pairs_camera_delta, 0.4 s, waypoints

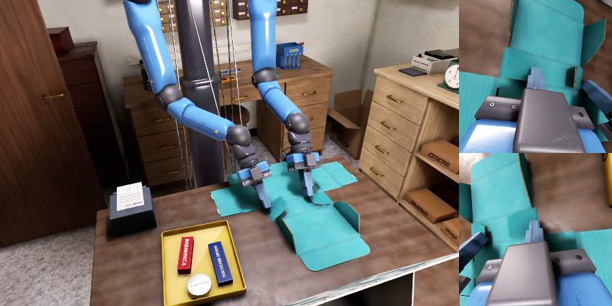R 111 155 951, 38 92 -10, -92 36 -13, 0. L 247 124 983, 11 98 -17, -94 4 -34, 0. Base. Camera 1536, -5 -84 -54

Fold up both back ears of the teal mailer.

R: position x=-8 y=-7 z=-5 rotation rx=-0.5 ry=-0.8 rz=+1.1 | L: position x=+5 y=-7 z=+0 rotation rx=+1.2 ry=+0.8 rz=-0.6 | base forward=+0 left=+0 turn_left=+0.0
